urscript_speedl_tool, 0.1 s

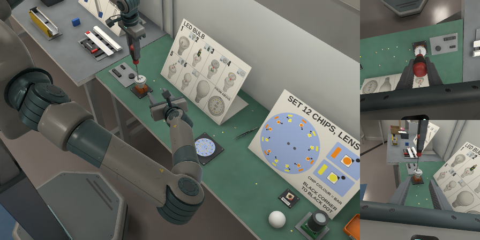R -86 1047 927, -34 41 85, 93 0 37, 52. L -190 1036 1146, 0 100 0, -63 0 78, 29. Base. Camera 1277, 0 79 61, 100 0 0

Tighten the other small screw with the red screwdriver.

speedl(in_tool([-0.001, 0.004, 0.002, 0.00, 0.00, 0.00]), a=5) # right
rq_move(152) # right
speedl(in_tool([-0.005, 0.001, -0.009, 0.00, 0.00, 0.00]), a=5) # left
rq_move(255) # left
set_base([0.000, 0.000, 0.00])
